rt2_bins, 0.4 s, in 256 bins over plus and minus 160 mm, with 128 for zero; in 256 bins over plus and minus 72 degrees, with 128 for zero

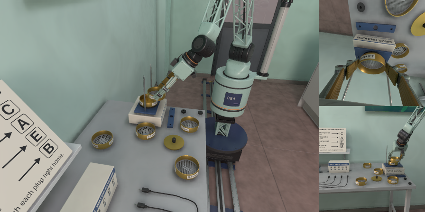R 571 -506 181, 0 -63 -78, 100 0 0, 104. Base. Camera 1485 -329 701, -82 -16 -55, -19 98 0

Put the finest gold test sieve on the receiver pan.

0 128 105 127 128 128 128 122 128 128 128
